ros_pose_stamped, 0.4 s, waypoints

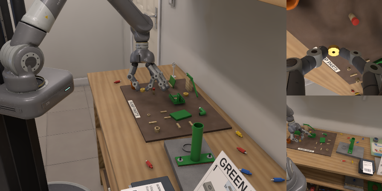R 369 390 71, 11 -25 -96, 99 7 10, 21, tips 0 -25 176, 30 108 169, 0 20 178, -30 107 170. Camera 818 -793 675, -31 83 -46, 94 35 0
pose: {position: {x: 0.3695, y: 0.3902, z: 0.0709}, orientation: {x: 0.679, y: 0.720, z: -0.052, w: 0.129}}
gripper: {position: 0.0210}
thumb: {thumb_x: 0.0000, thumb_y: -0.0246, thumb_z: 0.1757}
index: {index_x: 0.0303, index_y: 0.1084, index_z: 0.1693}
middle: {middle_x: 0.0000, middle_y: 0.0198, middle_z: 0.1779}
ring: {ring_x: -0.0303, ring_y: 0.1067, ring_z: 0.1701}

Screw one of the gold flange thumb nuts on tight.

pose: {position: {x: 0.4511, y: 0.3099, z: 0.0781}, orientation: {x: 0.691, y: 0.694, z: 0.015, w: 0.204}}
gripper: {position: 0.0059}
thumb: {thumb_x: 0.0000, thumb_y: -0.0190, thumb_z: 0.1742}
index: {index_x: 0.0303, index_y: 0.1011, index_z: 0.1731}
middle: {middle_x: 0.0000, middle_y: 0.0102, middle_z: 0.1749}
ring: {ring_x: -0.0303, ring_y: 0.1010, ring_z: 0.1731}
